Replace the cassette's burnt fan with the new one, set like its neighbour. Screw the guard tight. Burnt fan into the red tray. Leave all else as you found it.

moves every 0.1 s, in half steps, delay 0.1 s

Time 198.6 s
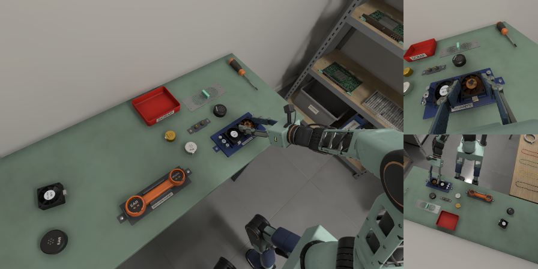C558 R571671369452565559577500563060e584559274

R500500500500500500490
R500500500500500500490
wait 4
R500492500
R500480500
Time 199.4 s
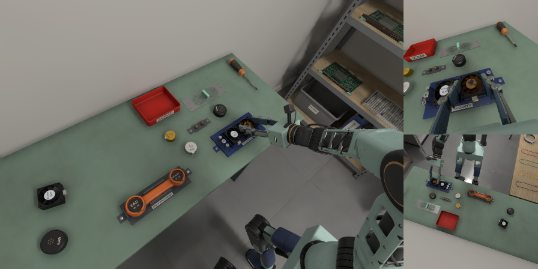C558 R571671369452565559577500563059e584559274

R495460502
R483446503
R455446506
R426454512
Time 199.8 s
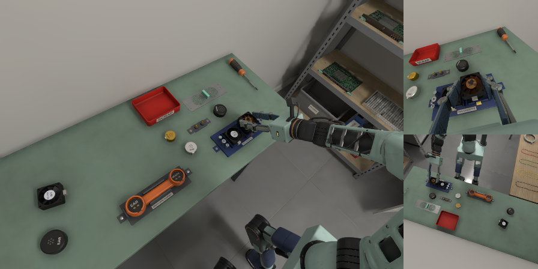C558 R569662370452565559577500563059e592555268

R404472517
R390486518
R386494518e433520502
R388496519e430524503
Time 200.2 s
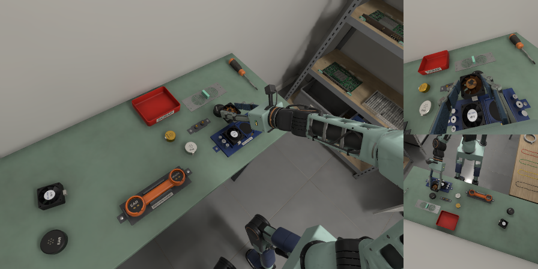C558 R547657373452566559577500563059e590554265

R386496518e434528505
R388496519
R386494518
R385496520
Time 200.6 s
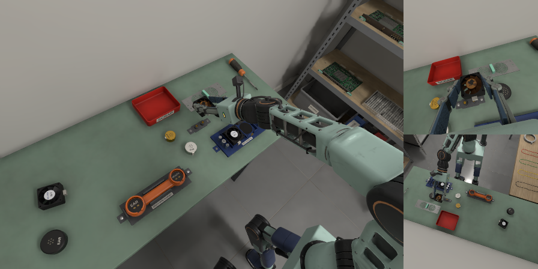C558 R523656378452566559577500563059e576560266

R388496519
R386496518e433546507
R390496520e428556502
R395502518e430560503
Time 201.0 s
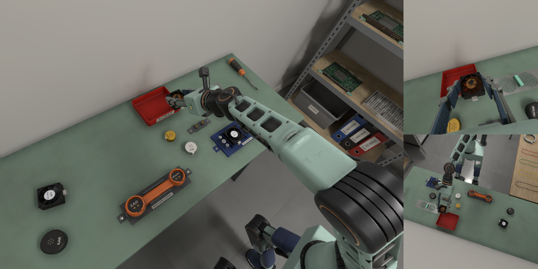C558 R498656382452566558577500563059e563569268

R416516514e444554507
R440526510e460544510
R468526507501498503500e481526513
R491520505
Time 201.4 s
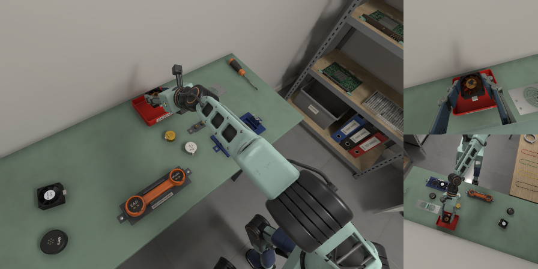C558 R481660385452566559577500563059e550581269

R502510501
hold
hold
hold
hold
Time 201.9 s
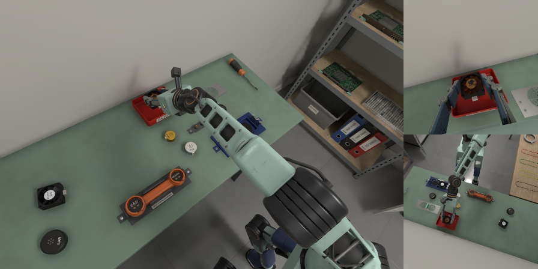C558 R481662385451565558577500564059e549582271

R502502501
R502506501
R500508500
R500510500
R500510500
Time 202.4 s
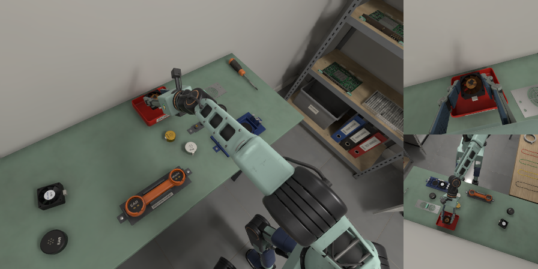C558 R481663385452565558577500564059e549582271

R500510500
R501510498
R503510499
R502510501
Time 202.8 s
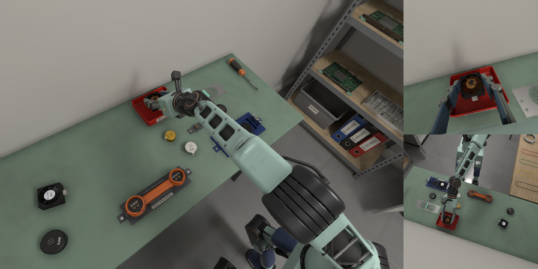C558 R481666385452565558577500564059e549583272

R502510501
R500510500
R502510501
R502510501
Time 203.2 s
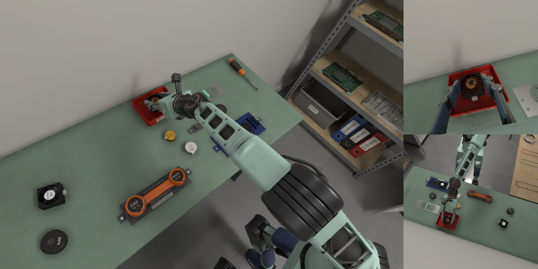C558 R482668385452565558577500564059e549583273

R501510498
R501510498
R500510500
R502510501
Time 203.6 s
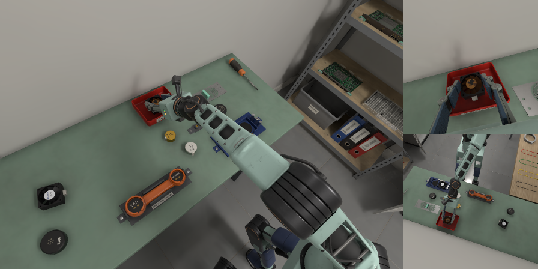C558 R482670385451565558577500564059e549583274

R502510501
R502510501
R500512500
R501512498
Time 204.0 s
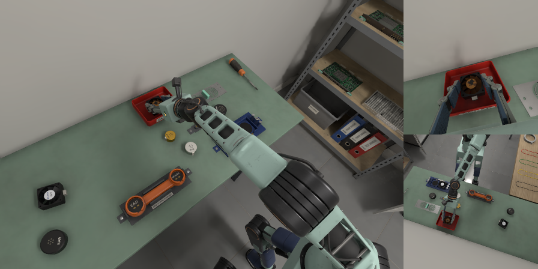C558 R482672385451565558577500564059e549584274

R500500500
hold
hold
hold
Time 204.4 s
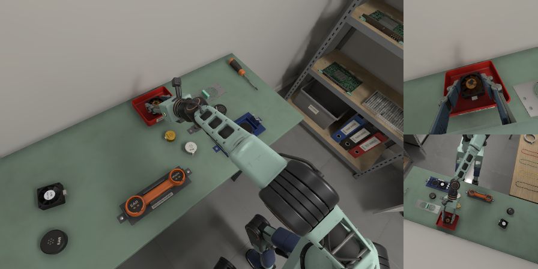C558 R482672385451565558577500564059e549584275

hold
hold
R501500498500500500513
hold
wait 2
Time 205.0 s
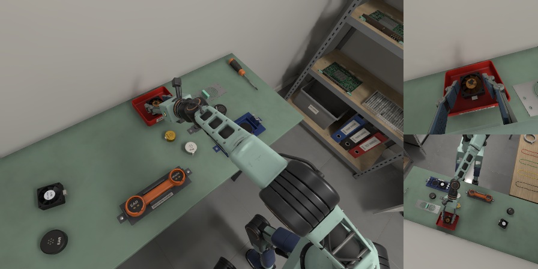C558 R482672385451565559577500564071e549584275

hold
hold
R500492500
R498478499
R494458493500498500500
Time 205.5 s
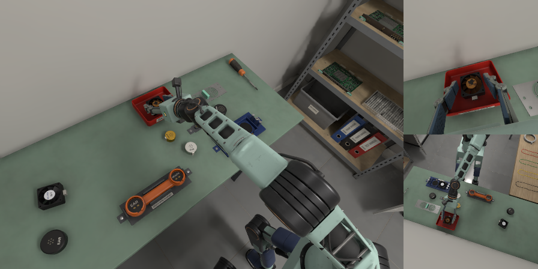C558 R482672385451565558577500564072e549584274

R486444483500492500510
R467446456500480500500
R448460427500470500500
R435480408500462500500
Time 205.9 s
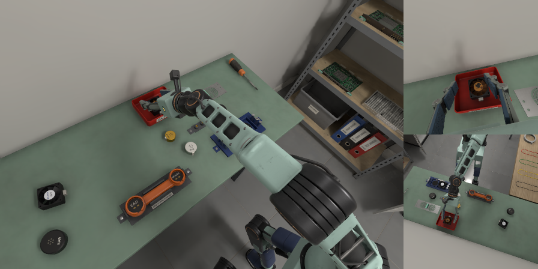C558 R478661380447565555572500569081e552579271

R425494399500456500500
R424500397500454500500
R424500397500454500500e498500495
R423500394499454502500e491508496
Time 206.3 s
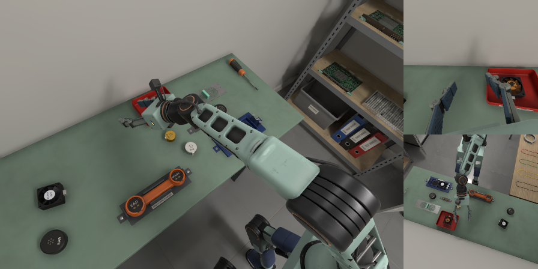C558 R463659359433565536547500588082e556575269

R423500394499454502500
R427500396499454502500
R425500395499454502500
R425500395499454502500
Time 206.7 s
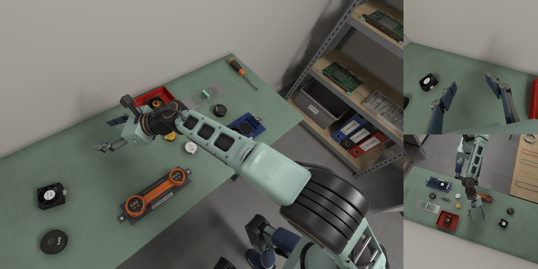C558 R446659336424564511515500599082e553578268

R425502395499454502500
R428502398499456502500
R431504402499456502500
R442512416499464502500
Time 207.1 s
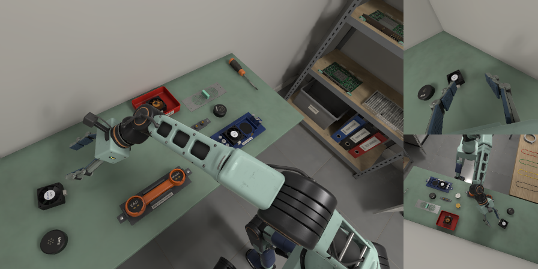C558 R430659313425564485480500598082e546586270

R455522435499472502500
R475524464499484502500
R491520491
R498510499
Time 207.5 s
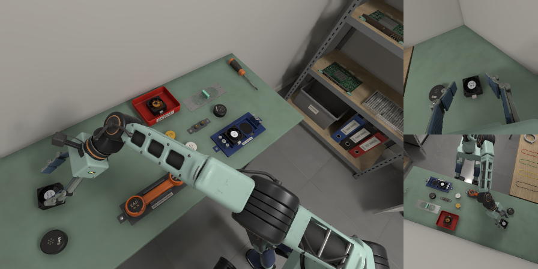C558 R420663299430564469460500592082e540596273

R500504500500500500500
hold
hold
hold
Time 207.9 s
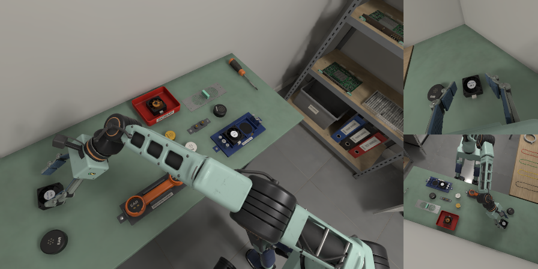C558 R420664299429564469460500591082e539597273

R497506497
R494514495
R491524491
R489530490500502500500
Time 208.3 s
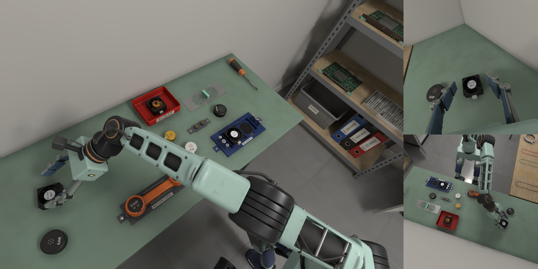C558 R419666298429564469460500592082e539598273

R490530493
R493526497
R496518500
R498510499
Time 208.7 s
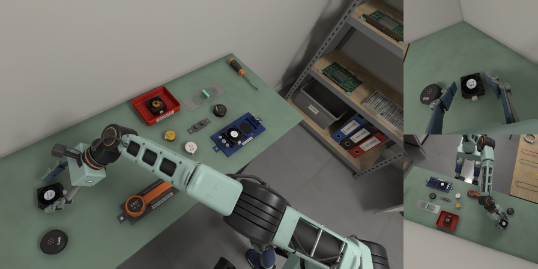C558 R417672297429564469460500592082e537601273

hold
hold
R500500500500500500460
R500500500500500500460
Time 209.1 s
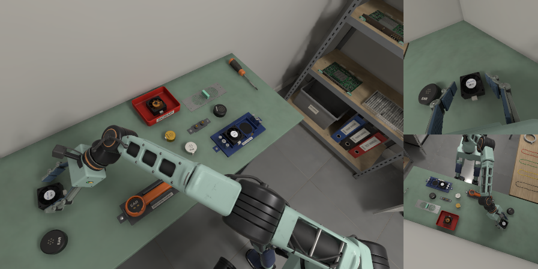C558 R417673297429564469460500592082e537602273

R500500500500500500460
R500500500500500500460
R500500500500500500490
R500500500500500500490
